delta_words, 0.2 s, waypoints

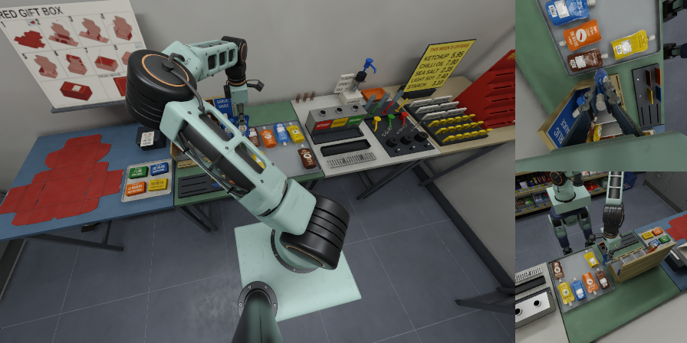R -73 548 582, 0 100 1, 20 1 -98, 11. Base. Camera 758, 0 87 50, 100 0 0

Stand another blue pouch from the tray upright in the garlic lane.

R left 66 away 21 tipaway 1 ccw 1 close 1 B500500500
